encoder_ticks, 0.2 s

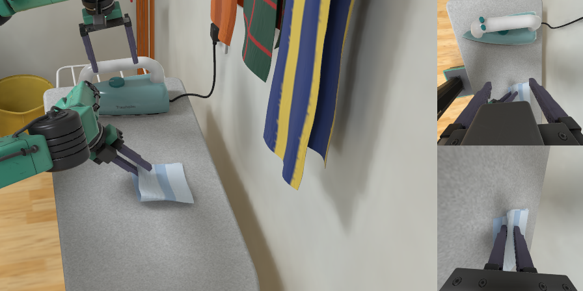R joints 94 -14 -113 72 -126 71 12, 492 135 905, 71 -2 -71, 70 -2 71, 14. L joints 76 67 -49 117 90 -110 135, 456 284 1103, 18 -1 -98, 98 -3 18, 80. Torso joints 778. Camera 293 -1071 1954, 23 75 -62, 97 -25 6
3120,1888,760,2866,612,2858,2186,14,2910,2810,1488,3380,3070,798,3582,80,778

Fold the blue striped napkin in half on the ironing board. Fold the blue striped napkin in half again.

3120,1889,760,2864,613,2858,2184,18,2911,2810,1488,3380,3070,798,3582,80,778
